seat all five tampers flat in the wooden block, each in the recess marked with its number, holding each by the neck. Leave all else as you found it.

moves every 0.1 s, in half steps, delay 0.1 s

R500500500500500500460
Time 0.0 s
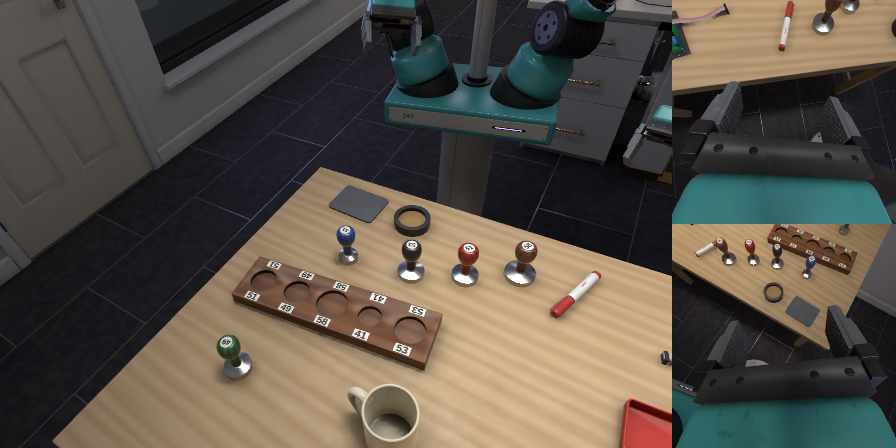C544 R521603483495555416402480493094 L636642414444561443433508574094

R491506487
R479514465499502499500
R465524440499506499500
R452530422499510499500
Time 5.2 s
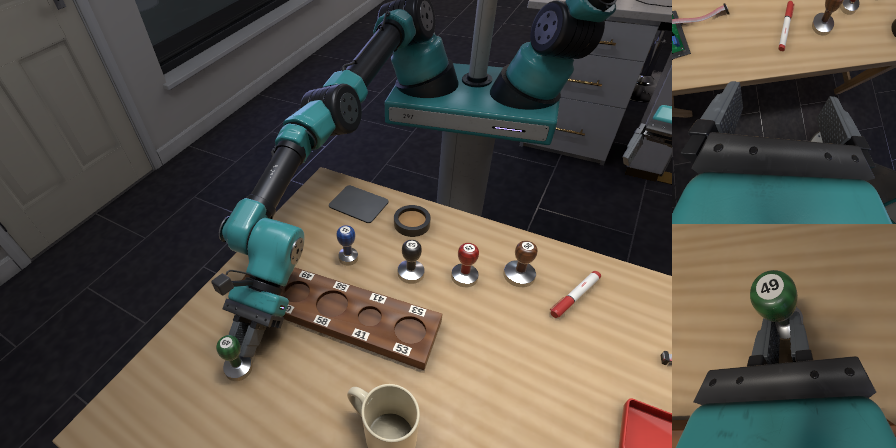C544 R443672348463552423410500543017 L636642414444561443433508574094

hold
R500500500499500501495
hold
hold
R500498500
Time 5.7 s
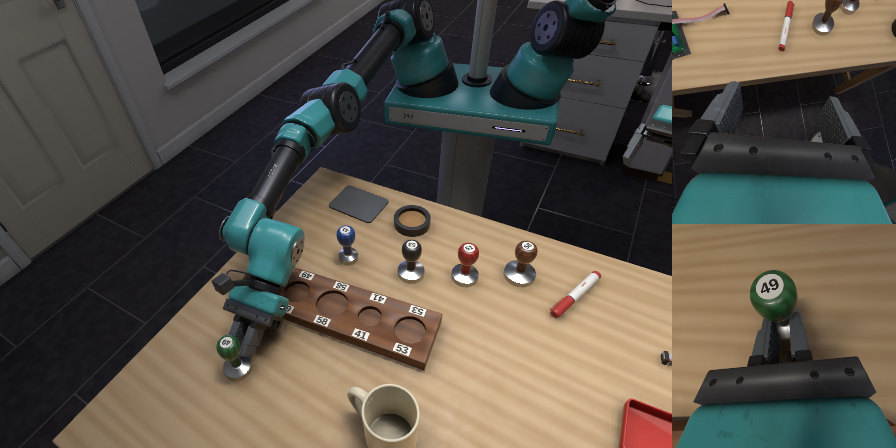C544 R443672348463551423410500543016 L636642414444561443433508574094

R503496503
R504496510
R508494517
R513496526
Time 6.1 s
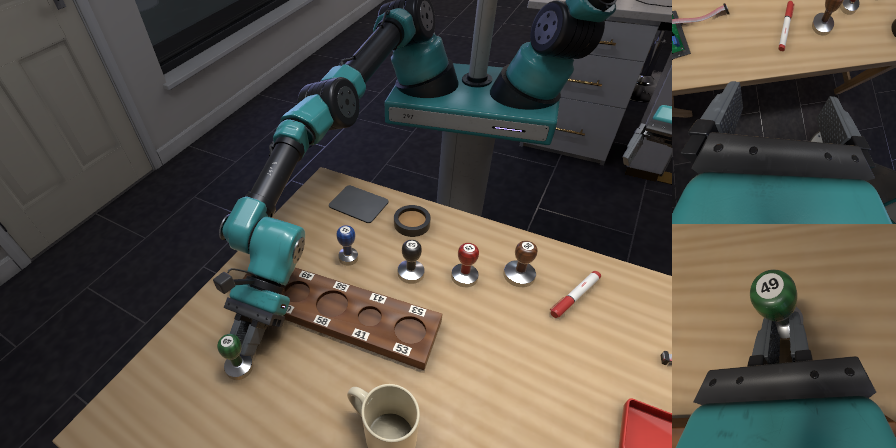C544 R443672349463551423410500543016 L636642414444561443433508574094

R517496533
R518498538501500499500
R514502530
R508502515
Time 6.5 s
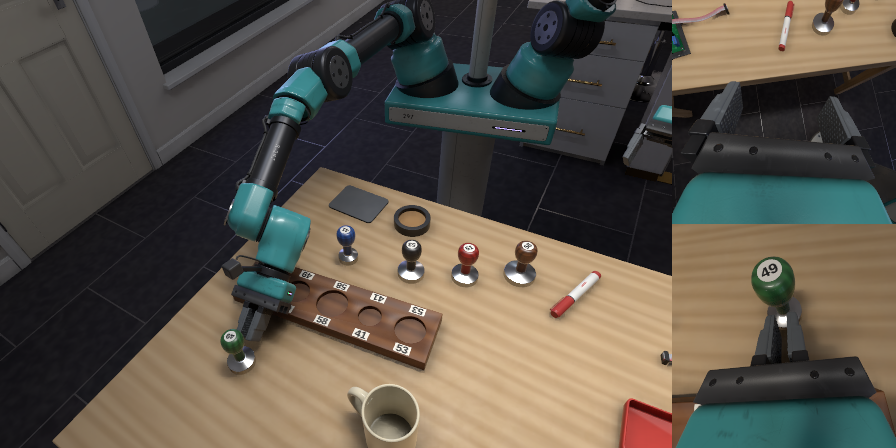C544 R446671356463551422410500543011 L636642414444561443433508574094

hold
hold
R499500496501500499523
R495502491504500499500
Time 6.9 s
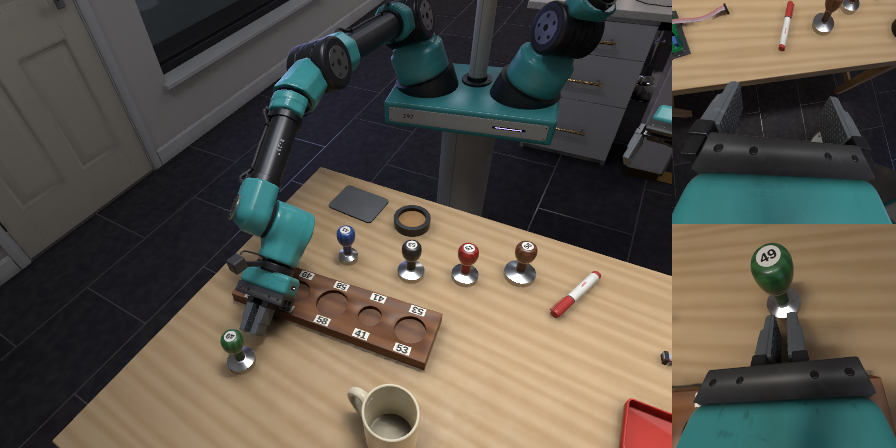C544 R447671358463551423410500543011 L636642414444561443433508574094

R491504487507500499500
R490504480507500496500
R488504478509500495500
R490504480509500495500
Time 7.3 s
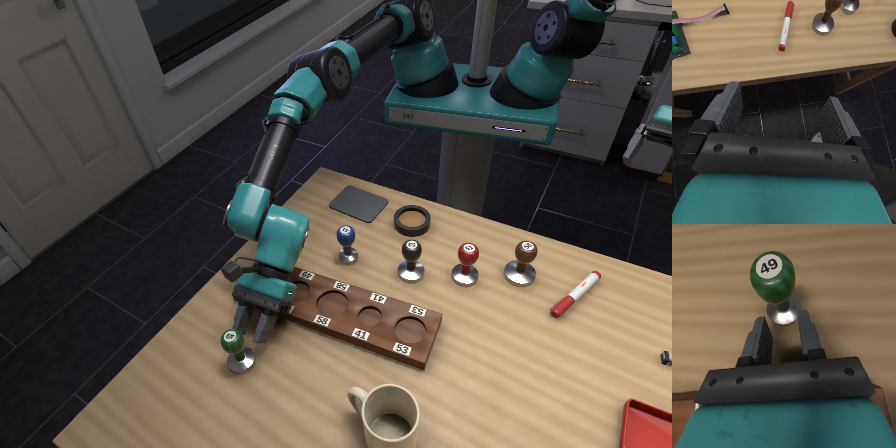C544 R446672355464556425410500543034 L636642414444561443433508574094

R492504483507500496500
R495504488
hold
R500498497500500500500
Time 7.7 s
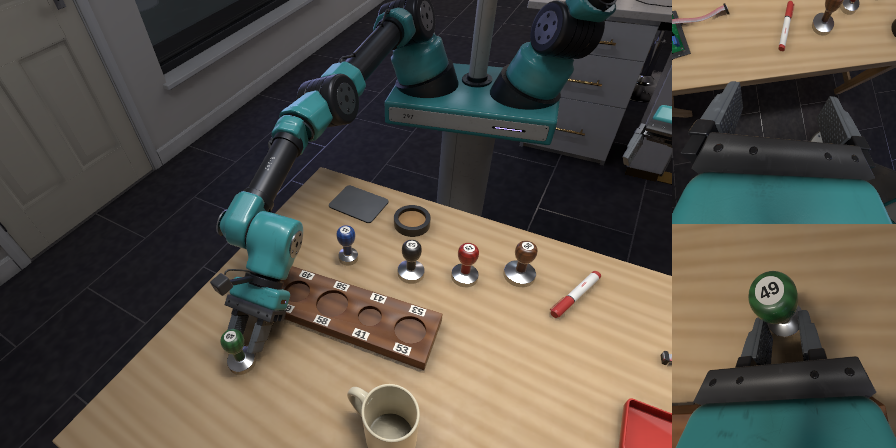C544 R444673351466561429410500543034 L636642414444561443433508574094

hold
hold
R497500500500500500492
R499500499501500499479
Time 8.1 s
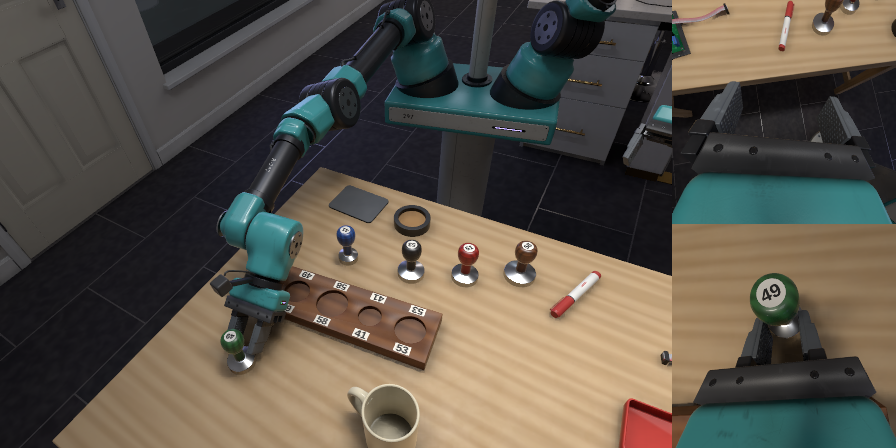C544 R444673351466561429410500543034 L636642414444561443433508574094

R500502500
hold
R500502500
hold
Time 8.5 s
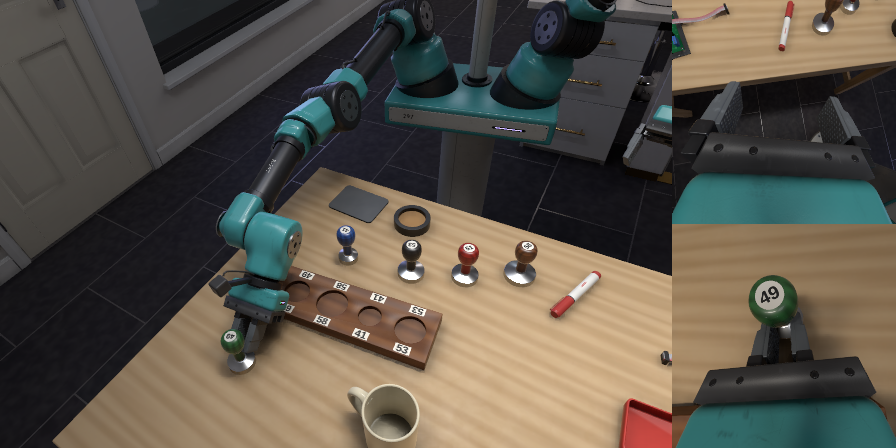C544 R444672351466561429410500543018 L636642414444561443433508574094

R500502500500500500495
hold
hold
R501498501
R504496504
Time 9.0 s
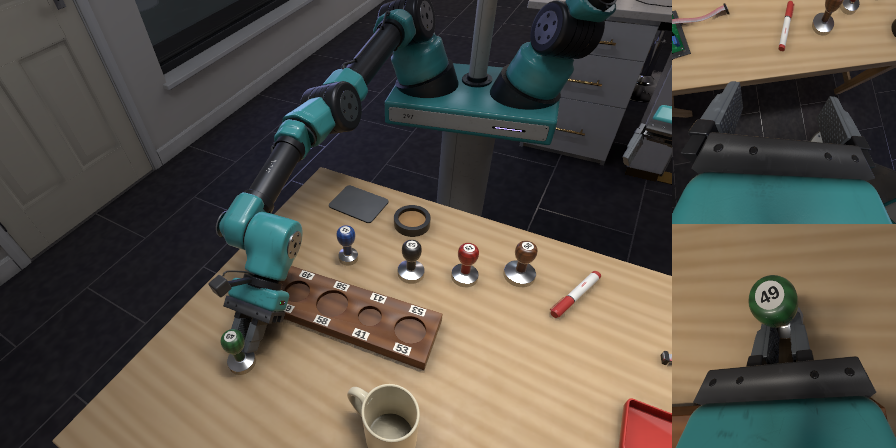C544 R444672351466562429410500543018 L636642414444561443433508574094

R507496507500506500500
R509494513500512500500
R516494518500518500500
R517494522500524500500
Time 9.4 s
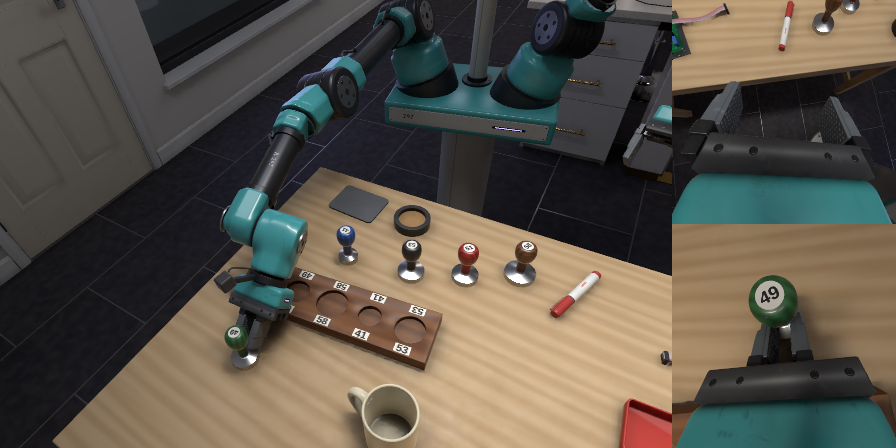C544 R446672354460562432414500550018 L636642414444561443433508574094

R520496522500530500500
R519496524500532500500
R517496522500530500500
R512494516500526500500
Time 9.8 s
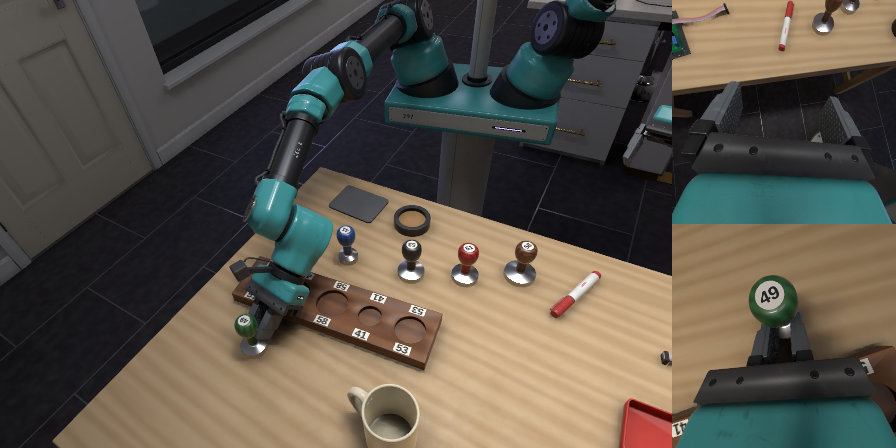C544 R450672358448562441425501566018 L636642414444561443433508574094

R507494507501514501500
R503498503
hold
R500498500499500501500
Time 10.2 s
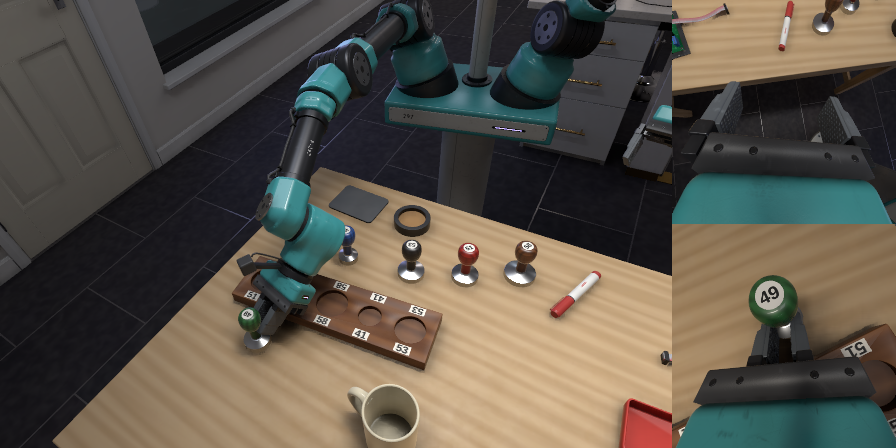C544 R451672360443562446431500572018 L636642414444561443433508574094

hold
hold
R505482503500506500500
R509464510500512500500
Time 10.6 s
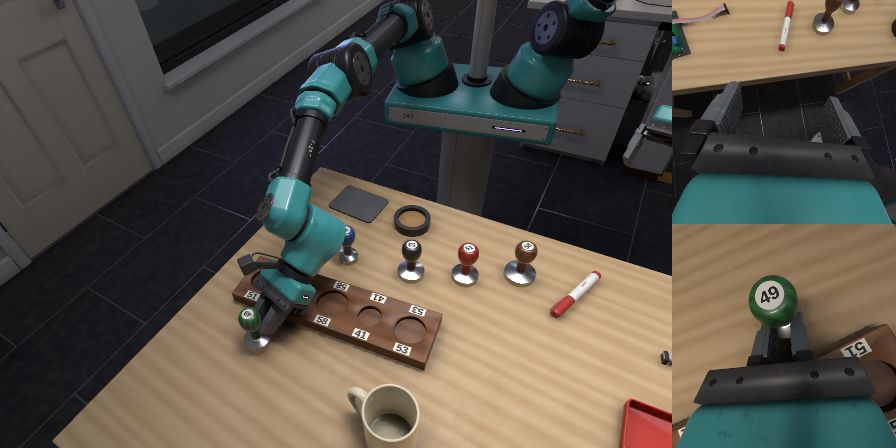C544 R451671360442561446431500573018 L636642414444561443433508574094

R517456519500522500500
R522464531500532500500
R533470537500536500500
R537478542500538500500
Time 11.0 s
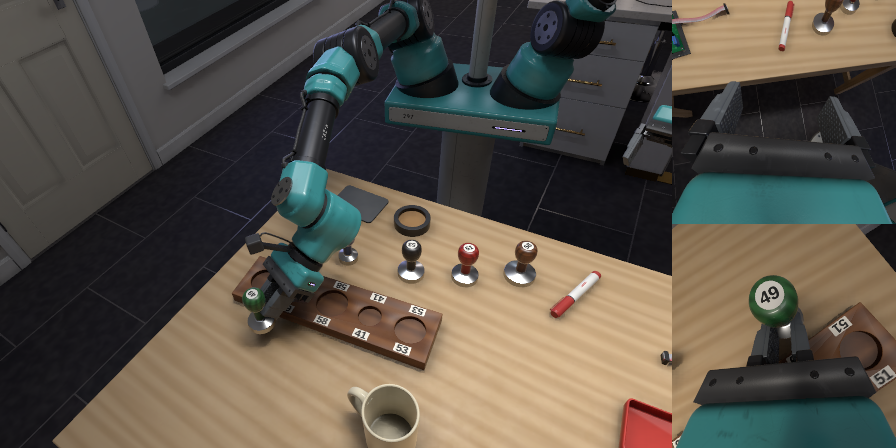C544 R455663365434561457446500584018 L636642414444561443433508574094

R539484543500540500500
R539492543500540500500
R540502545500538500500
R539510543500536500500
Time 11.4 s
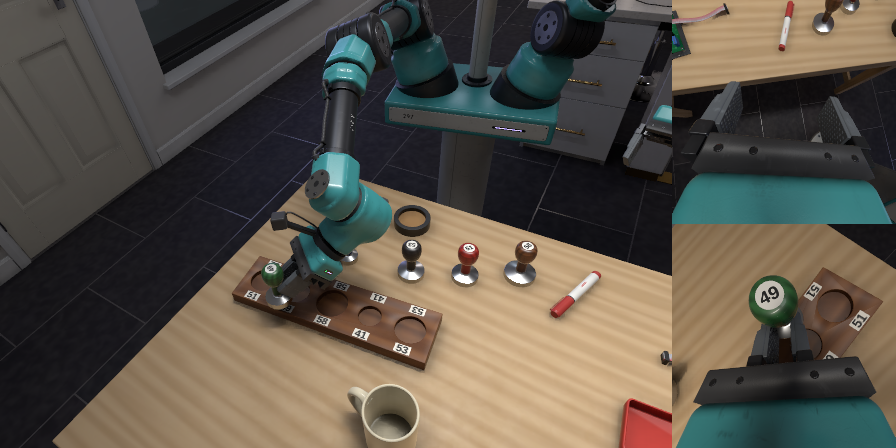C544 R463660375424561477472501596018 L636642414444561443433508574094

R534518534503524500500
R524520524503512500500
R512514513
hold
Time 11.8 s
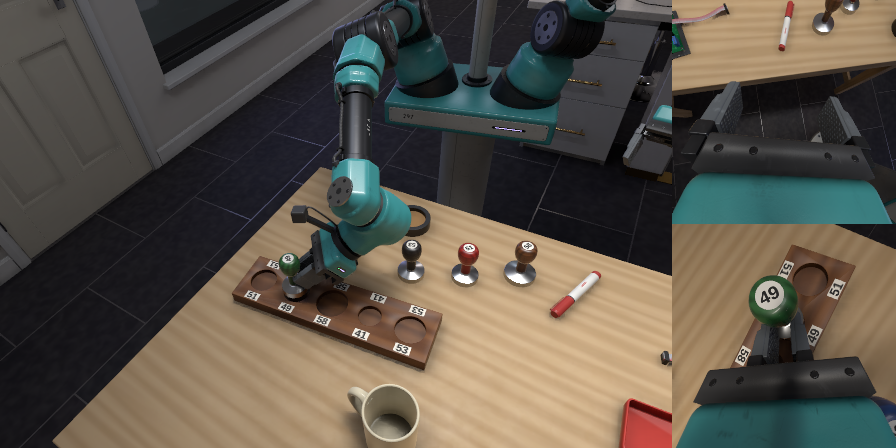C544 R469664382422562490487500599018 L636642414444561443433508574094

hold
hold
R497504500
R497510500499500501500
R497514500
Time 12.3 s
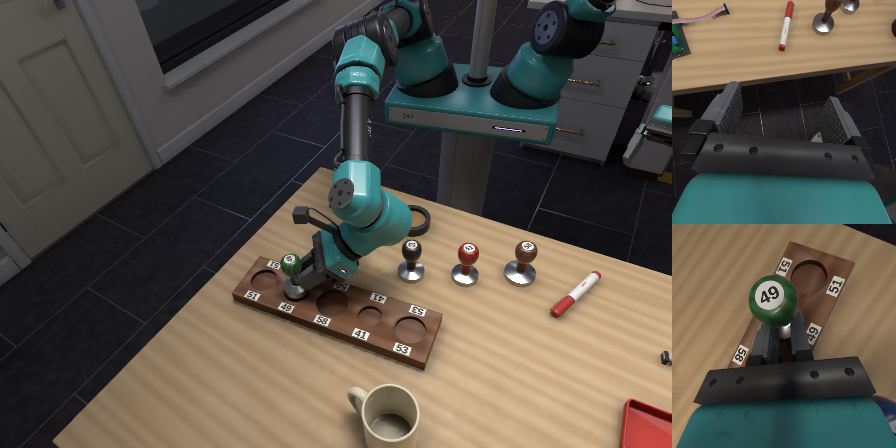C544 R469665382422562490487500599018 L636642414444561443433508574094

R500514500
R500516500
R500516500
R500510500
